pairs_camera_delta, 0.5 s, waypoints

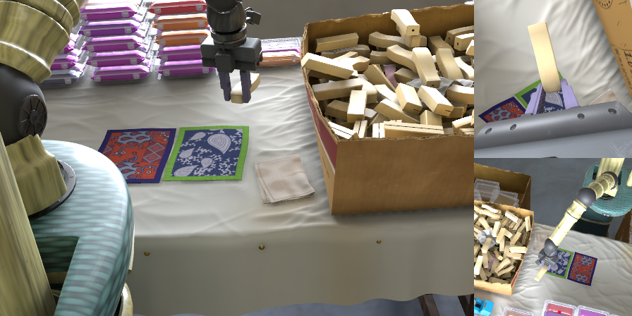R 1 -129 1260, 11 79 61, 93 13 -34, 30. Camera 1388, -7 -84 -54

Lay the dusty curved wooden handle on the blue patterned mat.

position x=-63 y=+65 z=-81 grip=-30
